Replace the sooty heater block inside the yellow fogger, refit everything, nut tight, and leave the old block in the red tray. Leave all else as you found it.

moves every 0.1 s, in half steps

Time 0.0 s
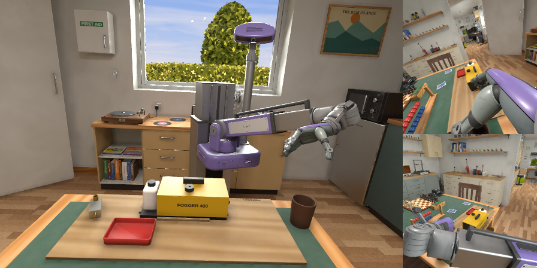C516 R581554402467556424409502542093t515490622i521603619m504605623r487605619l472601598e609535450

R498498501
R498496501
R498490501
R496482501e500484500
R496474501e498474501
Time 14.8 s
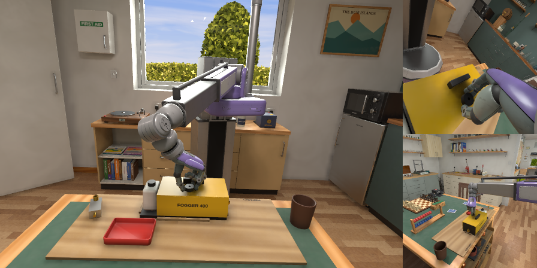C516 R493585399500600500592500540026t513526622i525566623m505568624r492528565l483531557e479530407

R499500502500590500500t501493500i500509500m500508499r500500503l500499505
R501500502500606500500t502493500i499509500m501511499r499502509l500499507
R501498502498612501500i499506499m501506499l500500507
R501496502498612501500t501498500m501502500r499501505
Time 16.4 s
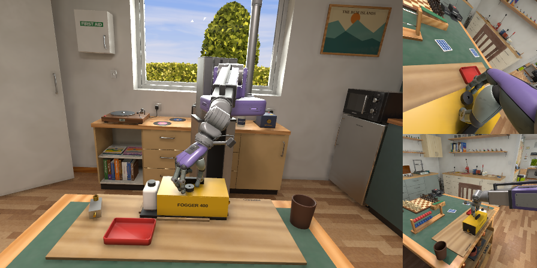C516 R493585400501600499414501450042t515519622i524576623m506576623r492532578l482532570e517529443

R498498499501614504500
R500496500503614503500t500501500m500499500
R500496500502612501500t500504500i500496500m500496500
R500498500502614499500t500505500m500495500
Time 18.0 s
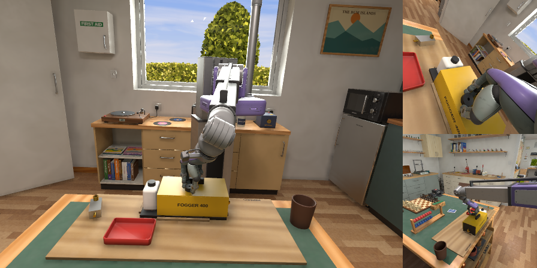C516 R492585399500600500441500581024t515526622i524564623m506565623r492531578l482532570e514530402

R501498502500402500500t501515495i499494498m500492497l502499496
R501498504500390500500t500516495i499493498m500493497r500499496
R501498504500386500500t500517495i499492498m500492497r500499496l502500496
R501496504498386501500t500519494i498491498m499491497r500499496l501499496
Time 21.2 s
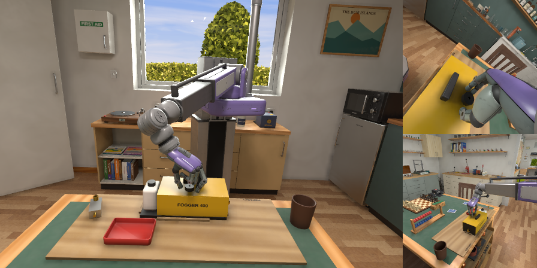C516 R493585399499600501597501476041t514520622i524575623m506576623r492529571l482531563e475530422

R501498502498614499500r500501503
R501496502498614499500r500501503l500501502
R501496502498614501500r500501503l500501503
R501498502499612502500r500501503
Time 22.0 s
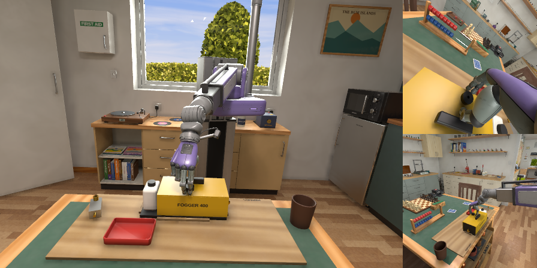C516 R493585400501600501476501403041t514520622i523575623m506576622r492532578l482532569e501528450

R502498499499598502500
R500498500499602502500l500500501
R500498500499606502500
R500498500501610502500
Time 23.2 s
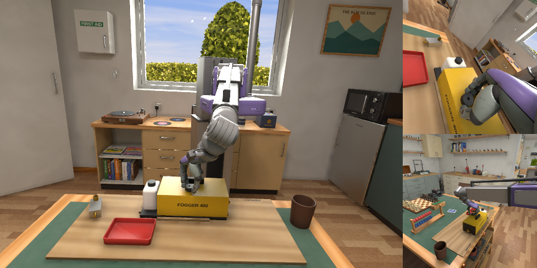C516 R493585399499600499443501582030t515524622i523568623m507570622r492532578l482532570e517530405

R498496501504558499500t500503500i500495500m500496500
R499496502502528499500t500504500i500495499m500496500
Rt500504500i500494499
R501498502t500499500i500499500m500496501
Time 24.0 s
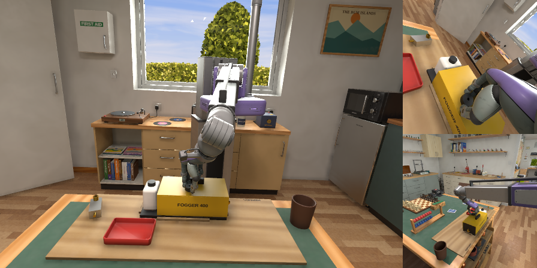C516 R493585399500600500445500584023t516526622i523564623m506565623r492531578l482532570e514530402

R500500500500410500500l502499496
R501498502500394500500t501514496i499493499m500494498r500499496
R501498504500388500500t500515495i499492498m500493497r500499496l502500496
R501498504500386500500t500517495i499491498m500492497r500499496l501499496
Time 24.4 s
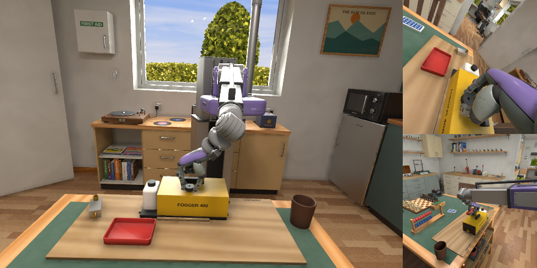C516 R493585399500600501406500535022t516527622i524564623m506564622r492530574l483531566e522529417

R501498502498386501500t500519494i499490498r500499496l501499496
R501498504498384501500r500499496l500499496
R501498504498384501500r500499496
R499498504498388501500t499518494i498490497m500491497r500499496l500500497
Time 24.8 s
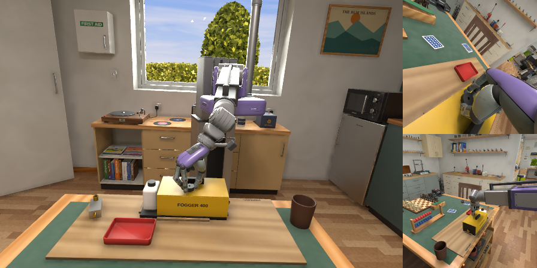C516 R493585399500600501416501446021t516528622i524564623m506565622r492529569l483530560e520529438

R499498504498394499500r500499496
R499498504498400499500
R499498504498404499500i498488497r500500496l501501498
R499498504498404501500
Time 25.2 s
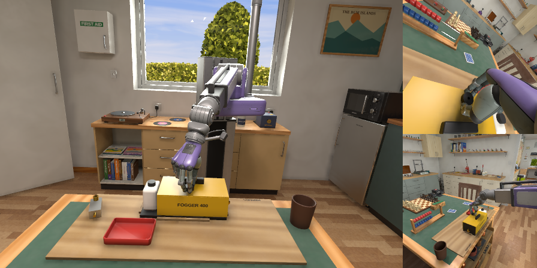C516 R493585399500600501462501407021t516529622i524565623m507565623r492528566l483530558e507528449

R499498502500400500500
R499500502499396498500
R499500502499390496500
R499498502499388498500
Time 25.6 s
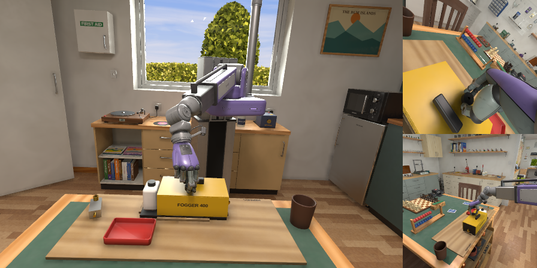C516 R493585399499600500543501410021t515529621i524564623m507566623r492528565l484531556e490529447

R499498502499386498500
R499500502501386498500
R498500501501386498500
R498498501502384499500
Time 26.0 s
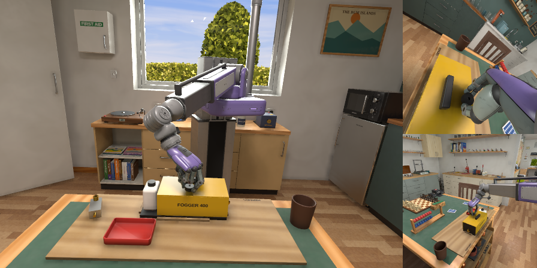C516 R493585399499600499595500468021t515529622i524564623m507566623r492528565l484531556e477529430

R498498501502384499500
R498500501504386499500t501516494i498490497r500500498
R498500501504398499500t500508498i499495499m500495498r500500499
R498498501502418499500t500501500i500501500m500501500r500500501
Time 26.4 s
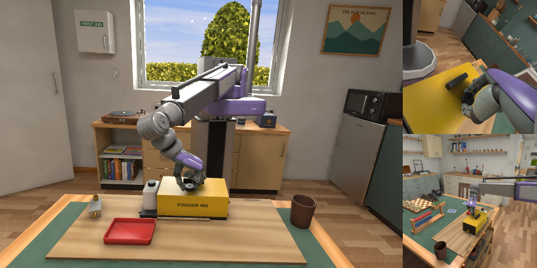C516 R493585399500600499591500542022t514528622i524564623m507566623r492528565l484531556e477530409

R499498502502450499500t500499500r500500501
Ri500501500m500501500
R501498502502514501500t500499500m500501500r500500499
R500498500500542500500t500499500i500502500m500502500
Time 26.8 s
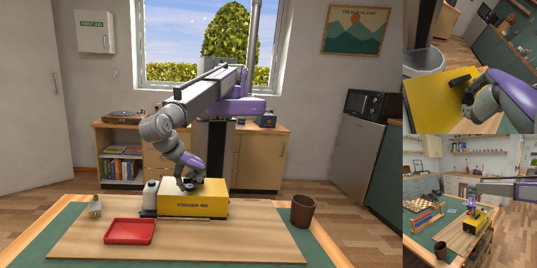C516 R493585399500600500588500548025t514527622i524566623m507568623r493528566l484531556e479530405

R500498500500570500500t500495500i500506500m500506500r500500501l500500502
R501498502500594500500t500492500i500510500m500508500r499501506l499500506
R501498502500608500500i500509500l500499507
R501496502498612501500l499501507
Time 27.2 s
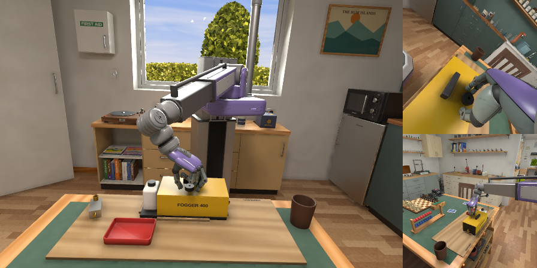C516 R493585399500600501599501484041t514520622i524575623m507576623r492529571l483530562e475530419

R501496502498614501500t501499500i500502500r500501503l500500504
R501498504498614501500r500501503
R499498504498614501500r500501503l500500502
R501498502496614501500r500501503l500501503
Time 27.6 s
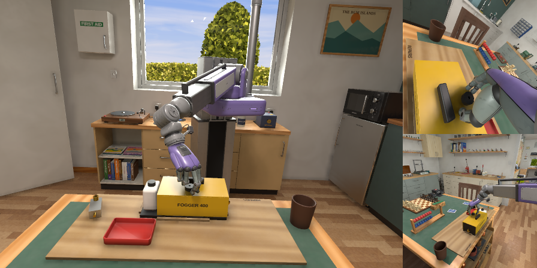C516 R492585399500600502556501417042t515519622i524576623m507576623r492530575l483531565e482529440

R501498502496614501500r500501503
R501498502499610502500l500501505
R500496500499606502500
R502496499497600503500
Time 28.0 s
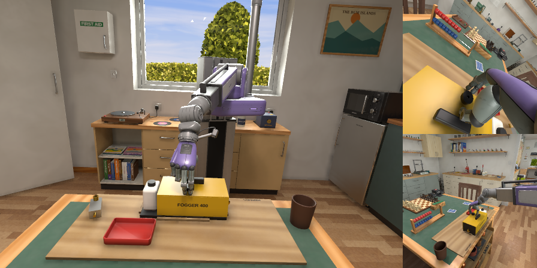C516 R492585400501600501483501401042t515520622i524576623m507576623r492531578l482532570e499528450

R504498501499596502500
R502498499499598502500
R499498498499600502500
R499496498499606502500
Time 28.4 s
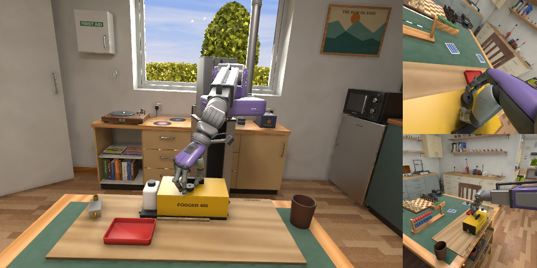C516 R493585400501600500423501436042t515520622i524576623m507576623r492531578l482532570e514528446

R500496500501610504500
R500496500501614504500
R498498499501614502500t500501500i500498500m500498500
R498498501502614501500t500504500i500495500m500494500
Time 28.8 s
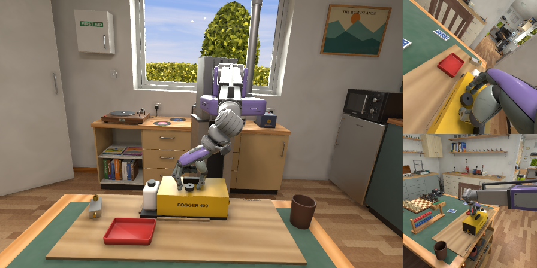C516 R492585399501600499401501510041t515520622i524576623m507575623r492531578l482532570e523529428

R500498500502614501500i500494500
R502498499502614501500t500504500i500494500m500494500
R500498500502612499500t500504500i500494500m500494500
R500496500502594499500i500494500m500494500
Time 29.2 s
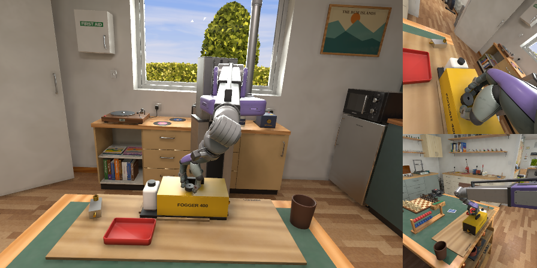C516 R493585399499600499437501578028t515524622i524568623m507567623r492531578l482532570e518530407

R498496501504572499500t500504500i500494500m500494500
R499498502504542499500t500504500i500494500m500494500
R501498502501518498500t499500500i500494499m500499499
R501498502t500504499i499498500m500496499
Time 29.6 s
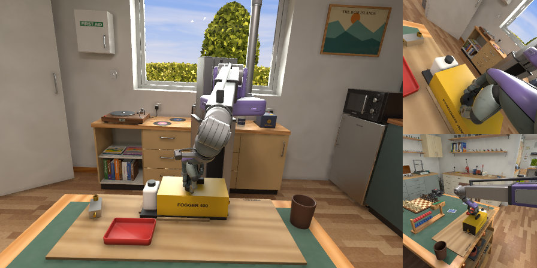C516 R493585399500600500459500591024t515525622i525563623m507565624r492531578l482532570e512530400

Rt501512496i498495499m499493497r500499497l500500498
R500498500500496500500t502519494i498493498m499490496r500499496l501499496
R500498500500478500500t502514496i499494499m499492497l502499496
R501498502500452500500t502514496i499492498m500491496r500499496l502500496
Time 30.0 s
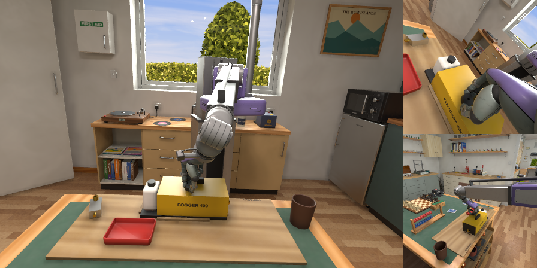C516 R493585399500600500450500587022t516527622i524563623m506564623r492531575l483531566e512530401

R501498502500422500500t501514496r500499496l502500496
R501498502500400500500m500491497r500499496l501499496
R501498502498390501500t500516495i499492498m499491497r500499496l501499496
R501498502498388501500t500518494i498491498m499490496r500499496l500499496
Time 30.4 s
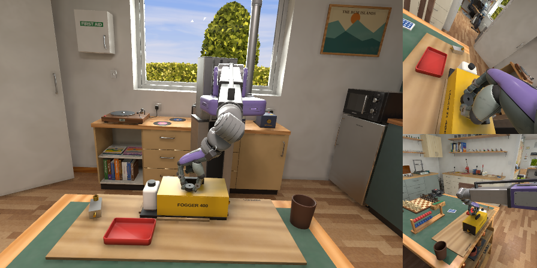C516 R492585399501600500406500535021t517527622i524563623m506563623r492529571l484530561e522529415

R502498501498386501500t500520493i498490498m499489496r500499496
R501498502498384501500r500499496l500500498
R501498504498386501500r500499496l500501499
R501498504498386501500t499520494r500500496l500501499
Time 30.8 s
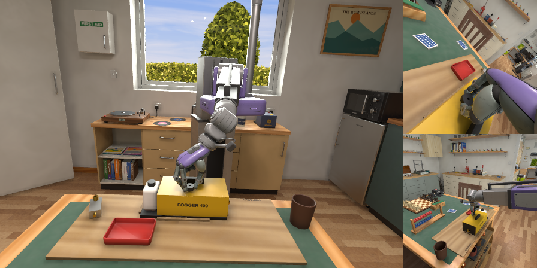C516 R493585399500600501410500456021t517528622i524563623m506563623r492528567l483530558e520529436

R501498504498392501500
R502498506498396499500
R500500506499402498500
R499498504499404498500t498518493i499489497r499501497l501500500
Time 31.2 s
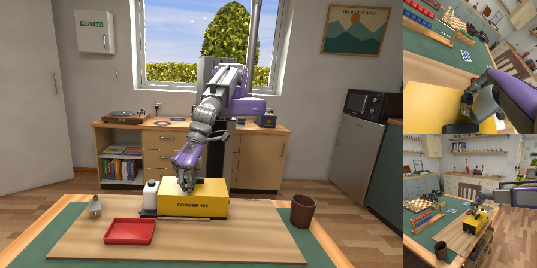C516 R493585399500600501463501407020t516529622i524564623m505564624r492528565l483531557e508528449

R497500505499404498500m500487494
R497500505498400499500
R497498505499394498500
R499498502499388498500
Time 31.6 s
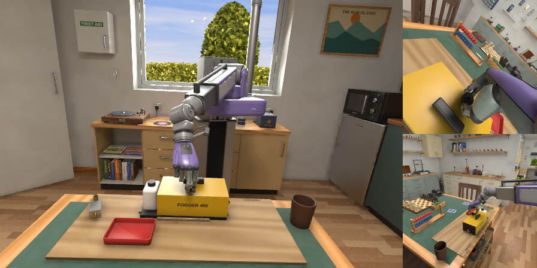C516 R493585399499600501524501403020t516529621i525564623m506565623r492529564l483531556e493528448

R499498502499386498500t498516494i497488497l500500501
R497498503501384498500
R497498503501386498500
R496498501501386498500
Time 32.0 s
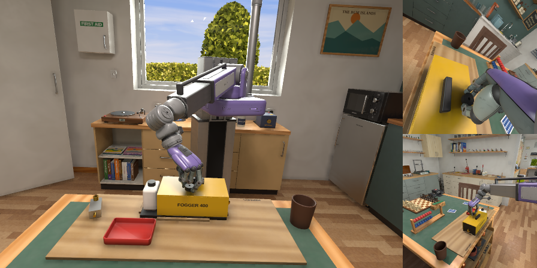C516 R493585399499600499591501459021t514529621i524563623m506565623r492529564l482531556e478529433

R496498501501386498500
R496498501504384499500
R498498501504392499500t500513496i499492498m500490496r500500499
R498498501502410499500t500504499i500498499m500497499r500500499l501500500
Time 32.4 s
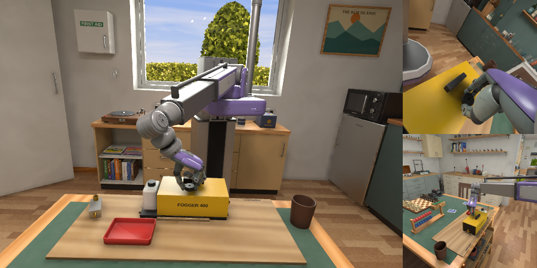C516 R493585400500600499594500535021t514528621i524563623m506565623r492529564l482531556e477530412

R498498501502432499500t501500500i500501500m500501500r499500500l500500499
R498498501502464501500t500499500r499500500l499500500
R500496500502496501500i500501500m500501500r499500500l500500501
R500496500500528500500t499499500i500501500m500501500r501500500l501500501
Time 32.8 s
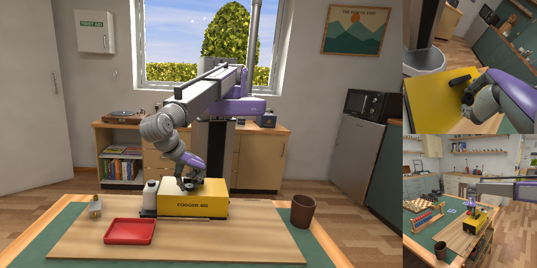C516 R493585399500600500585500553025t515527622i524565623m506567623r491529564l481531556e480530405

R498498501500556500500t499497500i500503500m500503500r501500500l501500500
R501498502500582500500t500493500i499509500m500508499r500500503l501500504
R501498502500602500500t501492500i499512500m500511499r500499506
R501498502499612498500t501495500m500507499r499501509l500501507
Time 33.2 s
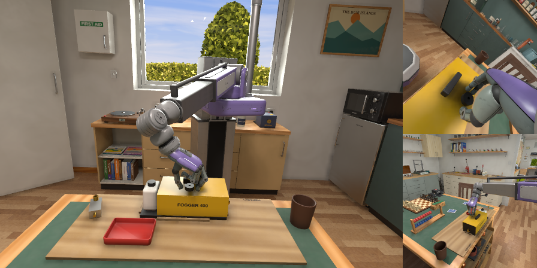C516 R493585399499600501600501493041t515520622i523576623m506576623r492528568l482530559e475529417

R499498502498614499500i500503500m500502500
R501498504498614501500r499503507l500501509
R501498504498614501500r500502505l500501508
R501498502498612501500r500501503l500501505
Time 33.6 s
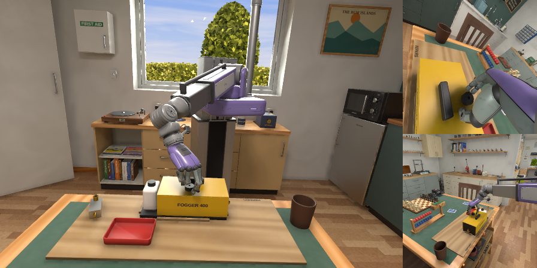C516 R493585399500600501564501423043t515519622i523577623m506577623r491531577l482532569e481529438

R501498502499612502500r500500501l500501502
R501498502499610502500l500501502
R502498501497608503500
R502496501497602503500
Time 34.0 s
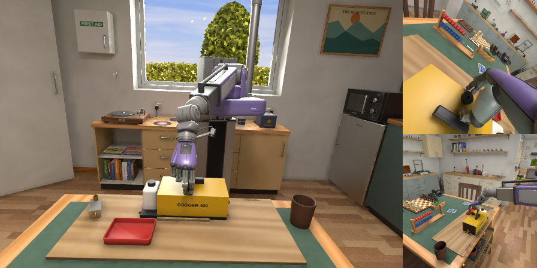C516 R493585400501600501491501400043t515519622i523577623m506577623r491531578l482532570e497528450

R502496499499596502500
R502498499499596502500
R502500499499598502500
R500498500501602502500
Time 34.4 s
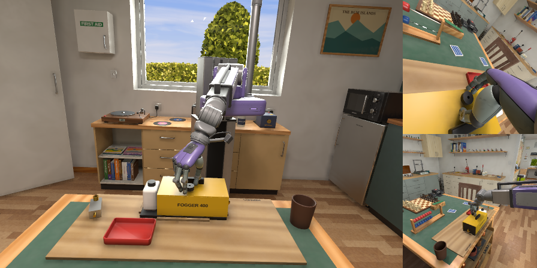C516 R493585400501600500436501423043t515519622i523577623m506577623r491531578l482532570e512528447

R499498498501608502500
R499498498501614504500
R500498500501614504500
R500496500502612501500t500502500i500496500m501497500
